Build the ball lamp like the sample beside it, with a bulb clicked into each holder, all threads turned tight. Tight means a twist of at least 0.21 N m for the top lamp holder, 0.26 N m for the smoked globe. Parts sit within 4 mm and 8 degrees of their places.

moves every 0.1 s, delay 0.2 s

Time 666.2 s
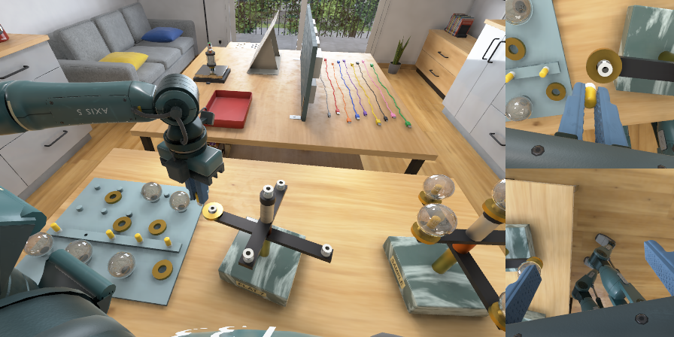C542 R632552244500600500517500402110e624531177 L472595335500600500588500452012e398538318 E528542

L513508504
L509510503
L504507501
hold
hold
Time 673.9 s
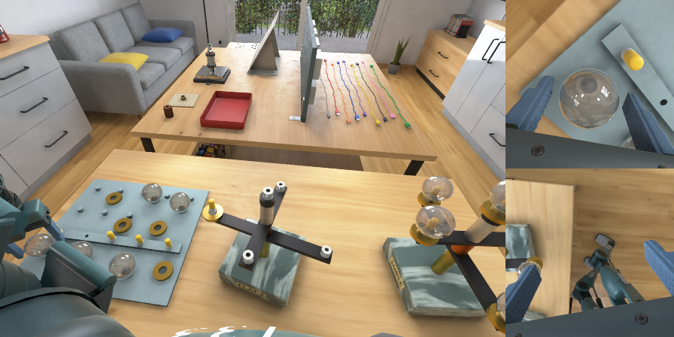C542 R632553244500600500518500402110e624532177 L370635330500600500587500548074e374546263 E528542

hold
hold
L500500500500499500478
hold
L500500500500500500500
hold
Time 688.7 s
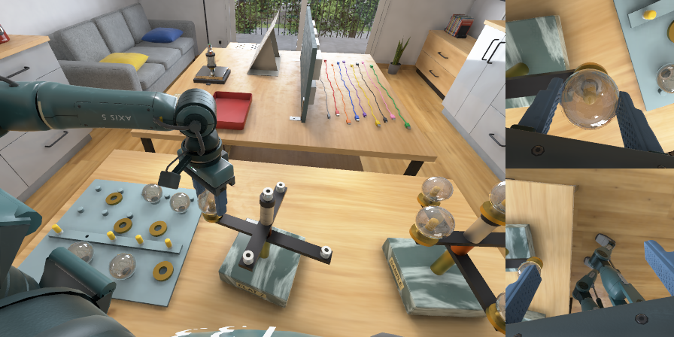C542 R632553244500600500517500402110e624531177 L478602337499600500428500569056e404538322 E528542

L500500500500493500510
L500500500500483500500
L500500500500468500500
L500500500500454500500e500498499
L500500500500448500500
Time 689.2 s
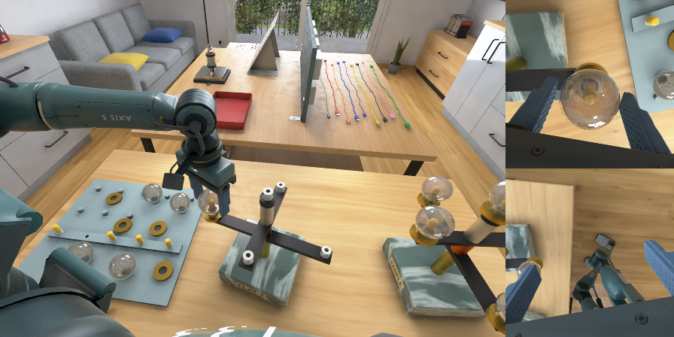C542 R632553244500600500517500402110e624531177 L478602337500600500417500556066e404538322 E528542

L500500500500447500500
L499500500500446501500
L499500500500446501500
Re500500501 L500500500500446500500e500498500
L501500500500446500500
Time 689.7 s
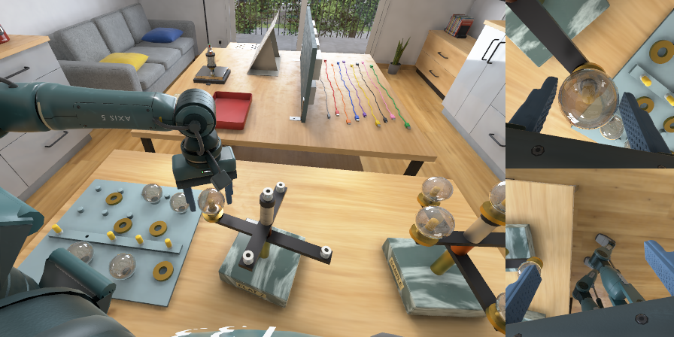C542 R632554244500600500517500402110e624531177 L477602337499600500407499463066e404538322 E528542

L500500500500447500500
L500500500500447501500
L500500500500446501500
Re500501500 L500500500500446500500e500498500
L500500500500446500500
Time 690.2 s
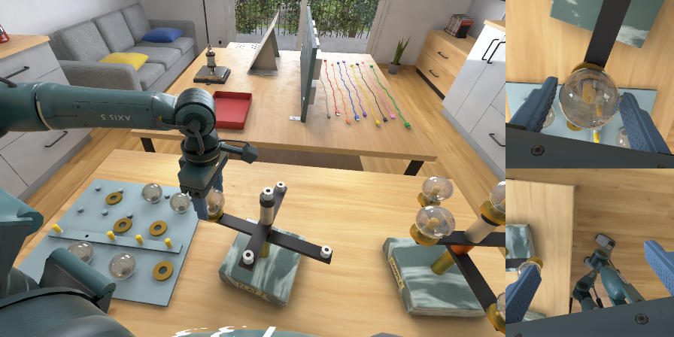C542 R632553244500600500517500402110e624531177 L478602337500600500481500402066e404538322 E528542

L500500500500446501500
L500500500500446501500
L500500500501447501500
L500500500501447500500e501498499
L500500500500446500500
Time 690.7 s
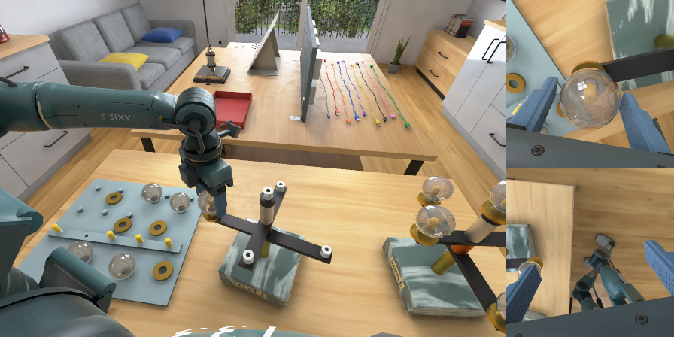C542 R632553244500600500517500402110e624531177 L477601337500600500573500431066e404538322 E528542

L500500500500446500500
L500500500500446501500
L500500500500446500500
L500500500500446500500e500499499
L500500500500447500500
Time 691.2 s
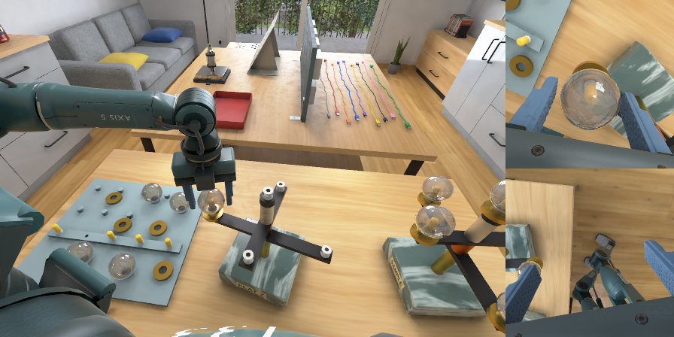C542 R632553244500600500517500402110e624531177 L478601337500600500597500524066e404538322 E528542

L500500500500450500500
L500501500500468500500
hold
hold
hold
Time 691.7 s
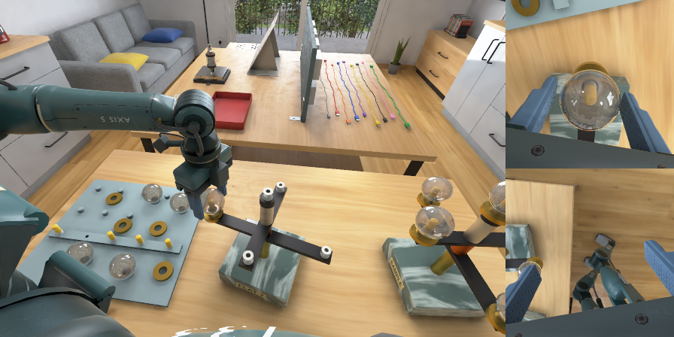C542 R632554244500600500517500402110e624531177 L477602337500600500552500586066e404539322 E528542

L500500500499507500487
L500500500500516500500
L500500500500532500500
Re500500501 L500500500500546500500e501497501
L500500500500552500500
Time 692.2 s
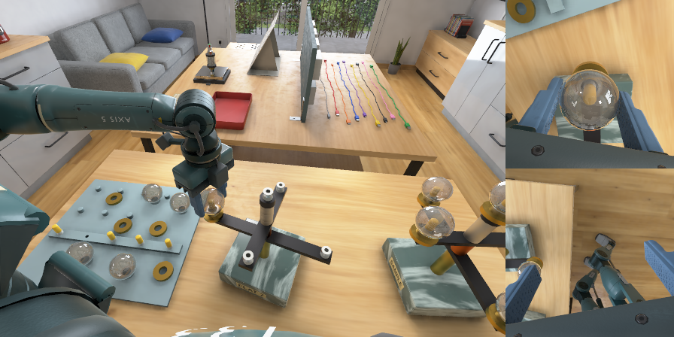C542 R632554244500600500517500402110e624531177 L477602337500600500566500576056e404539322 E528542

L500500499500553500497
L500500499500554499500
L500500499500554499500
Re500501500 L500500499500554500500e500497500
L499500499500554500500
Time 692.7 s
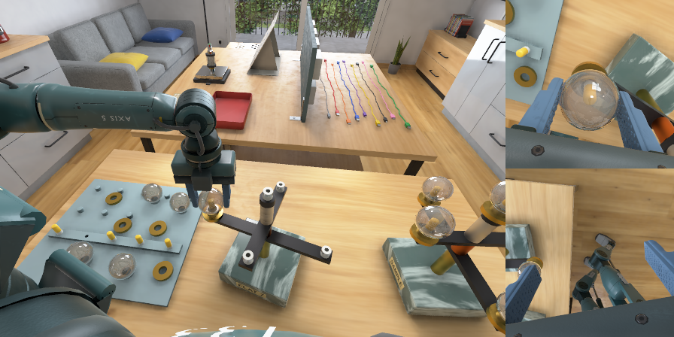C542 R632553244500600500517500402110e624531177 L478602337500600500599500488056e404538322 E528542

L499500499499554500500
L499500499499554500500
L499500500499554499500
L499500500499554499500e498497498
L499500500500553500500
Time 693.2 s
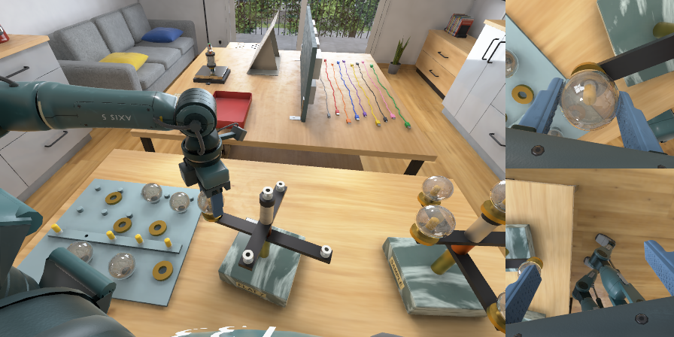C542 R632553244500600500517500402110e623531177 L478602337499600500543501410056e404538322 E528542

L499500500500553500500
L499500500500554500500
L499500500500554500500
L499500500500554500500e501499500
L499500500500554500500
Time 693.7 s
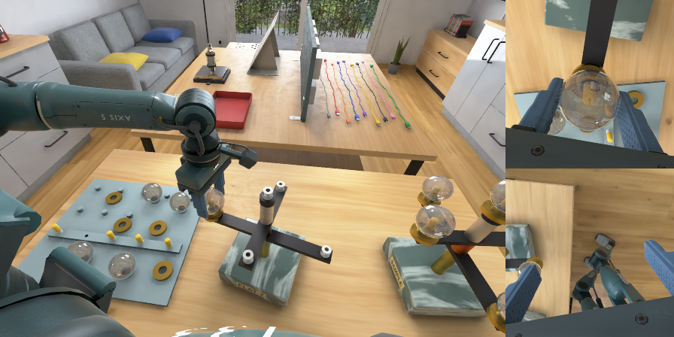C542 R632553244500600500517500402110e624531177 L478602337500600500448500415056e404538322 E528542

L499500500500554500500
L499500500500551499500
Re500501500 L499500500499539499500e500497500
L499499500500526500500
L500499500500519500500
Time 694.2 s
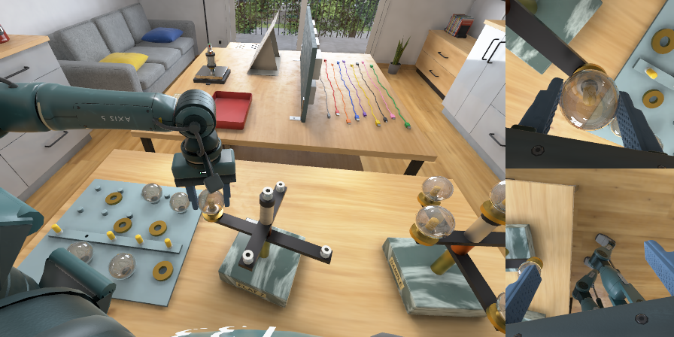C542 R632553244500600500517500402110e623531177 L477602337500600500400500494056e404538322 E528542

L500499500500517500500
L500499500500517500500
L500499500500520500500
L500500500500533499500
L500500500500542499500
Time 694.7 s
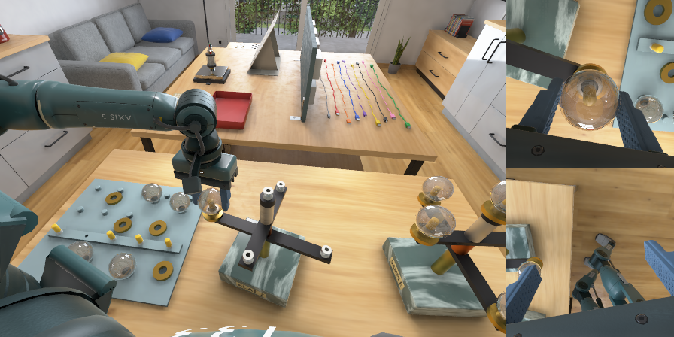C542 R632553244500600500517500402110e624531177 L478602337499600500405499530056e404537322 E528542

L500500500500530500500
hold
L500500500500502500500
hold
hold
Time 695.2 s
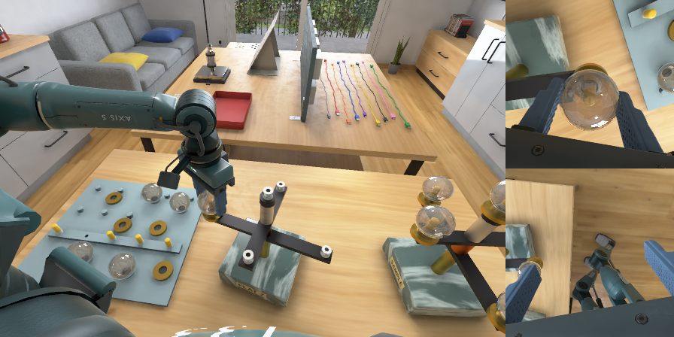C542 R632553244500600500517500402110e624531177 L478602337500600500428499569056e404538322 E528542

L500499500500493500510
L500499500500484500500
L500500500500468500500e501498500
L500501500500453500500
L500500500500446500500
L500500500500445500500
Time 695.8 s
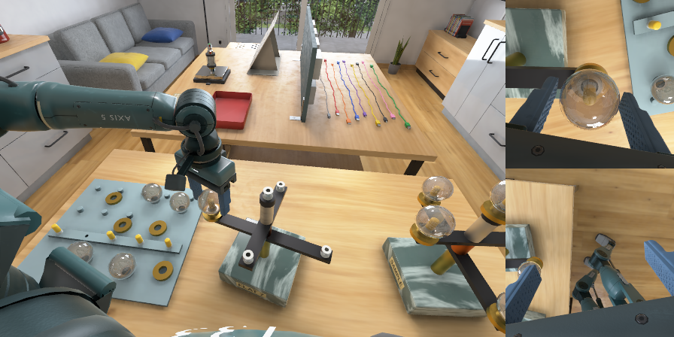C542 R632553244500600500517500402110e624531177 L477602337500600500413500549066e404537322 E528542

L500500500500445501500e501499500
L500500500500445501500
L500500500500445500500
L500500500500445500500
L500500500500445500500e500498499
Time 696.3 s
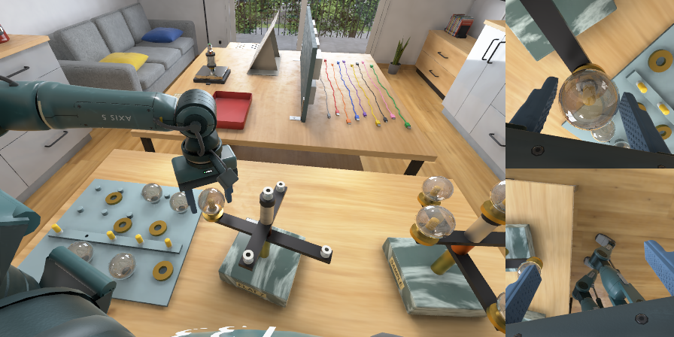C542 R632553244500600500517500402110e624531177 L478602337499600500413500451066e404538322 E528542

L500500500500445500500
L500500500500445500500
L500500500500445501500
L500500500500445501500
Re500501500 L500500500500445500500e500498500
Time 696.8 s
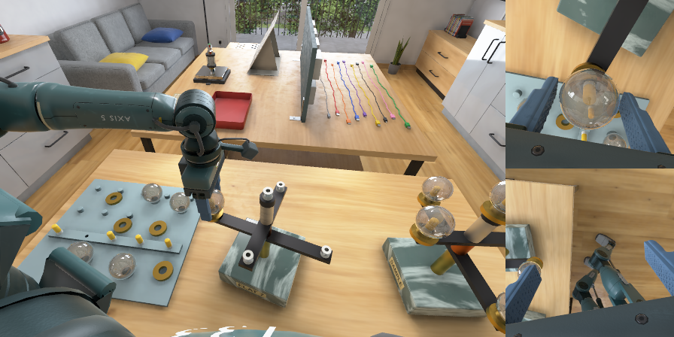C542 R632553244500600500517500402110e624531177 L478602337500600500496500400066e404538322 E528542

L500500500500445500500
L500499500500445501500
L500500500500445501500
L500500500500446500500
L500500500500446500500e500499499
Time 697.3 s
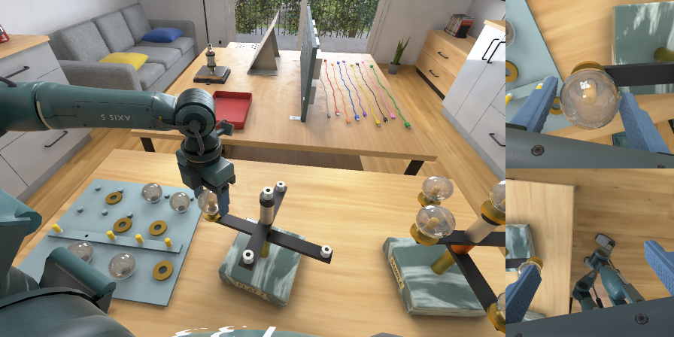C542 R632553244500600500517500402110e624531177 L478602337500600500584500445066e404538322 E528542

L500500500500445501500
L500500500500445501500
L500500500500445500500
L500500500500445500500e499499500
L500500500500449501500
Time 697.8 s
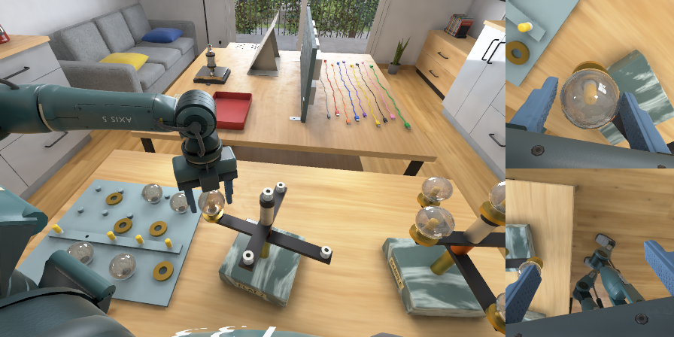C542 R632554244500600500517500402110e624532177 L478602337500600500591500542066e404539322 E528542

L500500500500468501500
L500501500500488500500
hold
hold
L500499500500507500488
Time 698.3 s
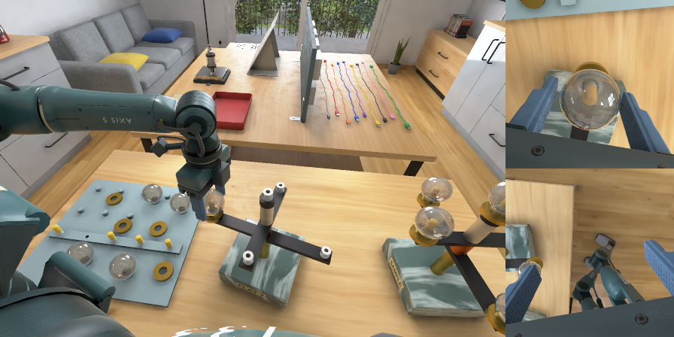C542 R632554244500600500517500402110e624532177 L477603337500600500542500591066e404539322 E528542

L500499500500516500500
L500500500500531500500
L500500500500545500500
Re499500500 L500500500500551500500e500497500
L500500500500552499496
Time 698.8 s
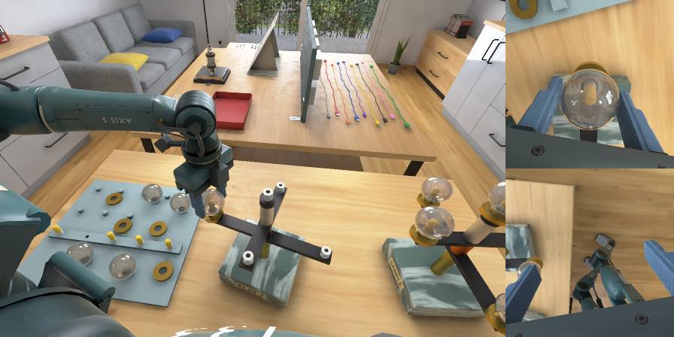C542 R632554244500600500517500402110e624532177 L478603337500600500563500578057e404539322 E528542

L500500500500552499500
L500500500500552499500
L500500500500552499500
L500500500500552499500e499496498
L499500500499552499500
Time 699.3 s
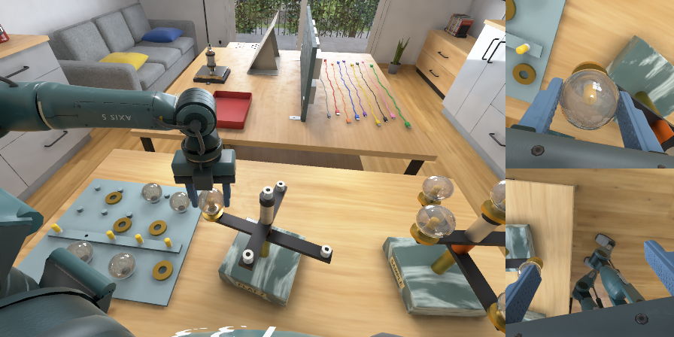C542 R632553244500600500517500402110e623531177 L478602337499600500600501493056e404538322 E528542

L499500500499552499500
L499500500499552499500
L499500500499550499500
L499500500499538499500
L499500500499525500500
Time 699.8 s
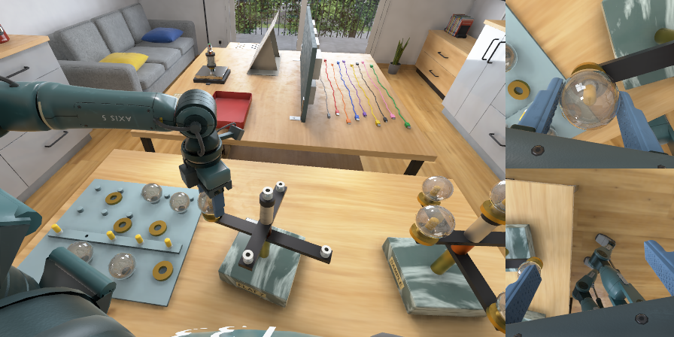C542 R632553244500600500517500402110e623531177 L478602337499600501550501414056e404538322 E528542

L499500500499518500500
L499500500499517500500
L499500500499517500500e501496499
L499500500499519500500
L499500500499531501500
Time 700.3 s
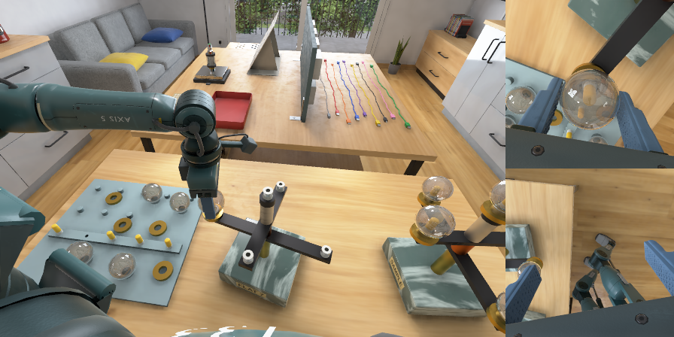C542 R632553244500600500517500402110e623531177 L478602337500600501502501400056e404538322 E528542

L499500500499545500500
L499500500499551500500
L499500500500552500500
L499500500500552500500e502497500
L499500500500550500500
